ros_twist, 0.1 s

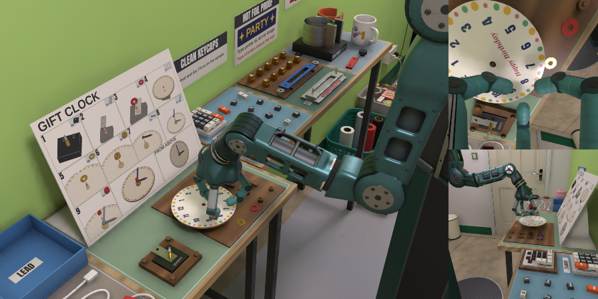R 291 -295 54, 1 0 -100, -33 94 0, 32, tips 0 -24 137, 21 12 136, -21 12 136. Base. Camera 674 491 852, -36 -72 -59, -89 45 0

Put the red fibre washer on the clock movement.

twist: {linear: {x: -0.199, y: -0.027, z: -0.039}, angular: {x: -0.02, y: -0.02, z: -0.26}}
gripper: {position: 0.032}
thumb: {thumb_x: 0.000, thumb_y: 0.000, thumb_z: 0.000}
index: {index_x: 0.000, index_y: 0.000, index_z: 0.000}
middle: {middle_x: 0.000, middle_y: 0.000, middle_z: 0.000}
cmd_vel: {linear: {x: 0.000, y: 0.000}, angular: {z: 0.00}}
